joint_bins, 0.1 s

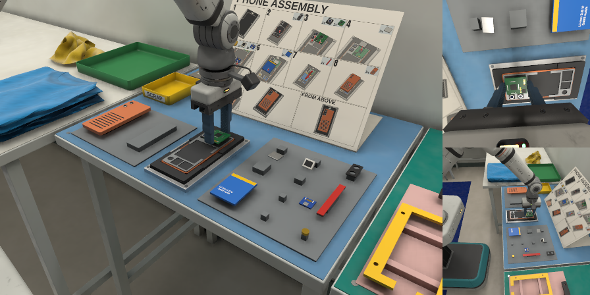R joints -12 44 95 1 41 95, 623 126 36, -1 1 -100, -99 -11 1, 45. Torso joints 487. Base. Camera 137 -374 450, 59 60 -54, 70 -71 -2

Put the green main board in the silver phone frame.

128 129 127 128 128 128 95 128 128 128 128
